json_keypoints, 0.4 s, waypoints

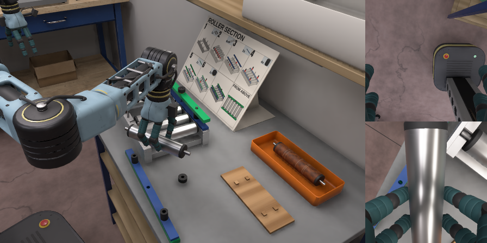R 366 -442 939, -7 2 -100, 96 29 -6, 30, tips 19 -23 130, 19 23 130, -19 23 130, -19 -23 130. L 329 290 993, 0 0 -100, 0 -100 0, 112, tips 19 66 131, 19 -66 131, -19 -66 131, -19 66 131. Base. Camera -52 -954 1482, 57 57 -59, 71 -71 0
{"right": {"points": [374.6, -443.6, 1058.6, 342.1, -449.0, 940.5, 390.2, -434.5, 937.4], "thumb": [18.9, -23.0, 129.5], "index": [18.6, 23.5, 130.2], "middle": [-18.6, 23.4, 130.4], "ring": [-18.6, -23.2, 130.2]}, "left": {"points": [329.5, 289.4, 1113.5, 329.3, 223.8, 993.3, 329.3, 355.5, 993.6], "thumb": [18.5, 66.1, 131.0], "index": [18.6, -66.1, 131.0], "middle": [-18.6, -66.1, 131.0], "ring": [-18.6, 66.1, 131.0]}, "base": [0.0, 0.0, 0.000]}

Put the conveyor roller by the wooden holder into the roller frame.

{"right": {"points": [433.5, -354.7, 1076.8, 407.4, -361.6, 958.5, 435.2, -340.0, 956.4], "thumb": [18.8, 6.0, 115.5], "index": [18.6, -21.4, 102.4], "middle": [-18.6, -21.4, 102.0], "ring": [-18.6, 21.2, 102.4]}, "left": {"points": [329.1, 289.9, 1113.5, 329.0, 224.2, 993.4, 329.0, 355.9, 993.5]}, "base": [0.1, 0.1, 0.000]}
